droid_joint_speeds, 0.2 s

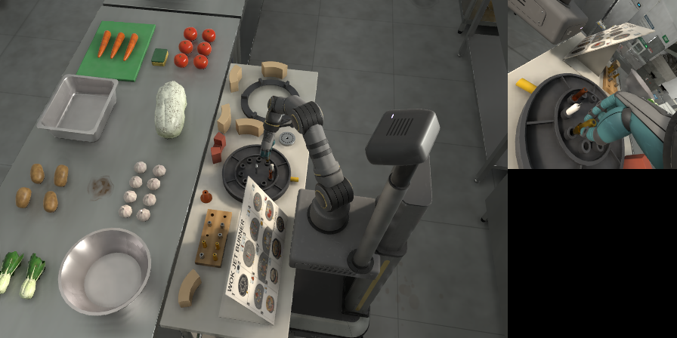R joints 52 42 -7 94 33 75 -149, 316 -267 85, 0 0 -100, 29 96 0, 7, tips 13 30 105, 18 51 105, 3 47 105. Torso joints 574. Base. Camera 181 781 1560, 10 -55 -83, -99 -16 -1

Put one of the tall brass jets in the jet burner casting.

[0.00, 0.01, 0.00, 0.00, 0.00, -0.01, 0.00, 1.00, 0.000, 0.000, 0.000, 0.000, 0.000, 0.000, 0.000, 0.000, 0.000, 0.000, 0.000, 0.000, 0.00]
